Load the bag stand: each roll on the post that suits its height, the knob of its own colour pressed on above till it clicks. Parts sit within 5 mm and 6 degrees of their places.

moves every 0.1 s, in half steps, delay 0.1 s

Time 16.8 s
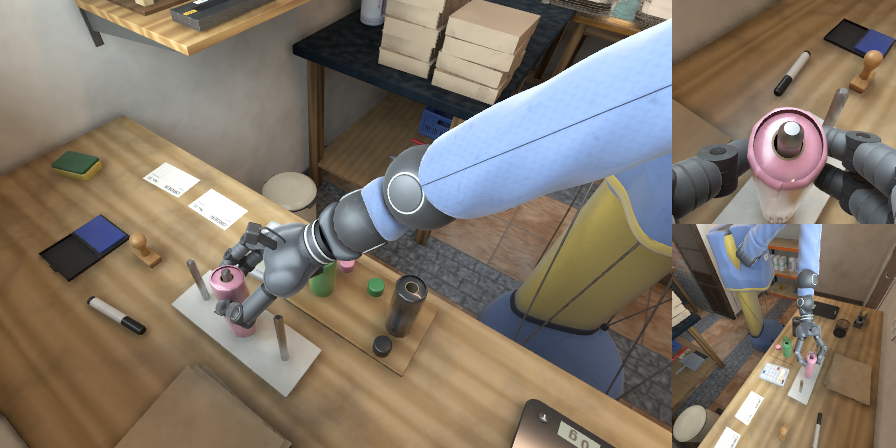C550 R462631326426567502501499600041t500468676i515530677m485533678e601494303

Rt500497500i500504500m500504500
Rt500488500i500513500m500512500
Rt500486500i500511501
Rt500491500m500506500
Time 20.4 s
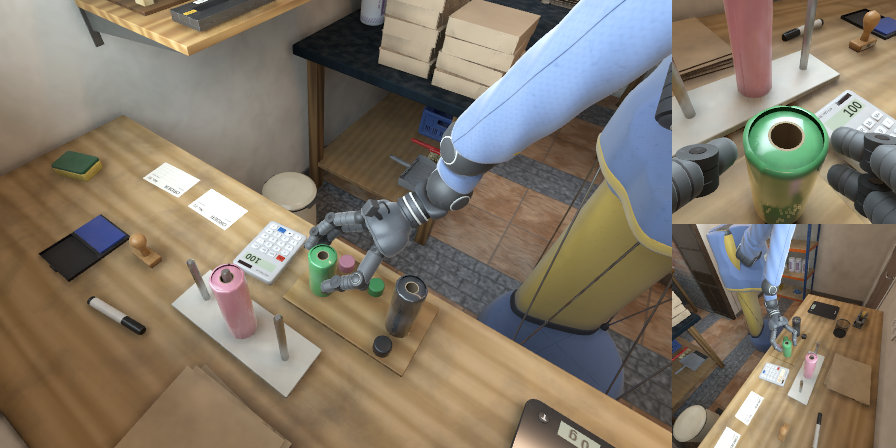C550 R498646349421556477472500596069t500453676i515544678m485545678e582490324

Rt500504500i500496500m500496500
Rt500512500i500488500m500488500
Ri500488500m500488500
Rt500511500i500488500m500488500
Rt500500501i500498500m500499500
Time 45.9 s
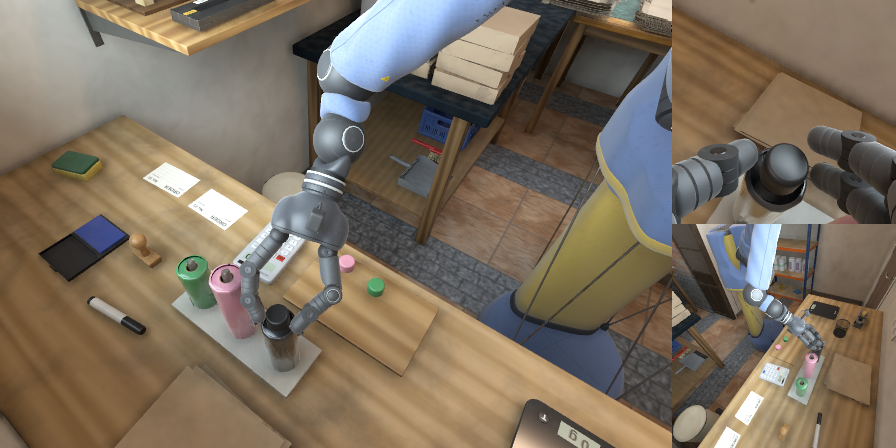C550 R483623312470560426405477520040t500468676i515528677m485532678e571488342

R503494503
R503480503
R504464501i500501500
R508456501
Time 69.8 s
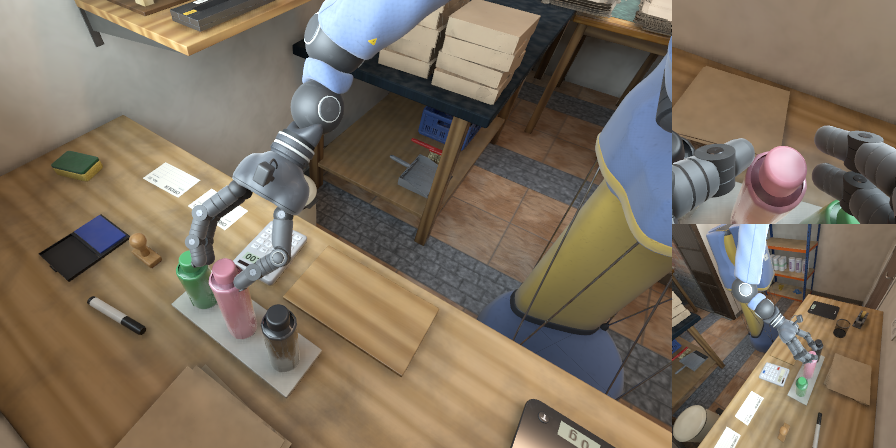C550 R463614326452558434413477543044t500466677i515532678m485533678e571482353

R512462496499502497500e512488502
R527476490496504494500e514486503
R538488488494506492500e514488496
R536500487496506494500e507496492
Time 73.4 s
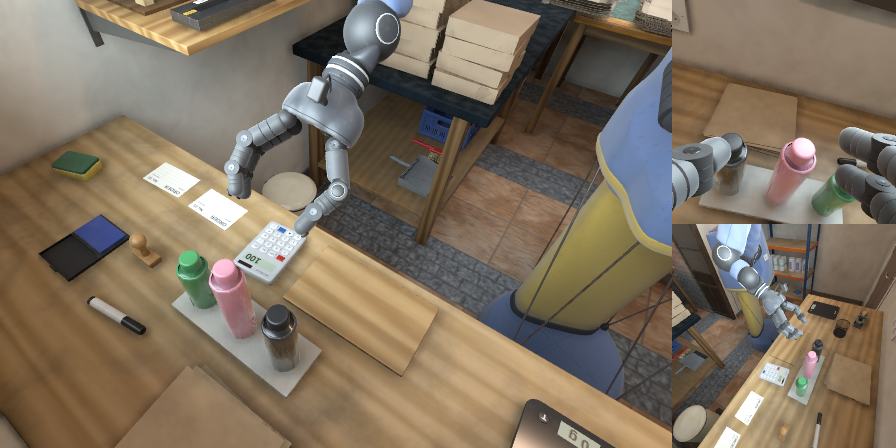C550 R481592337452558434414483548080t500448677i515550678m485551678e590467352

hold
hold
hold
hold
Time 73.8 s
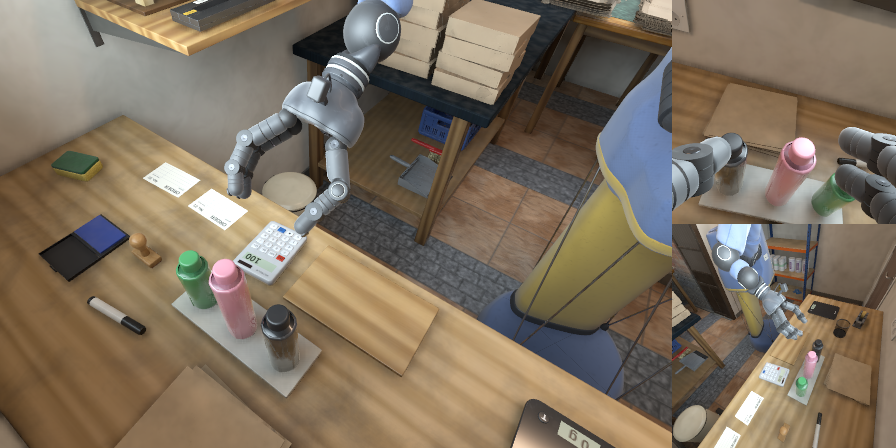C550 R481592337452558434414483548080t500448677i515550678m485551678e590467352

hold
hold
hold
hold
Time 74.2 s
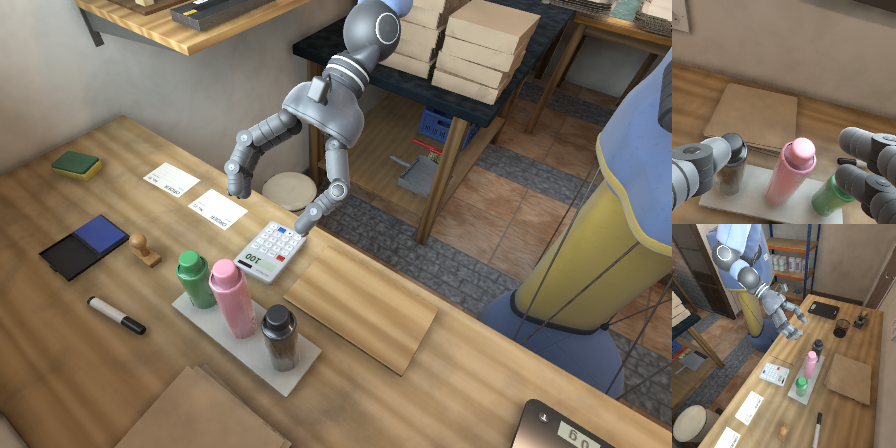C550 R481592337452558434414483548080t500448677i515550678m485551678e590467352

done
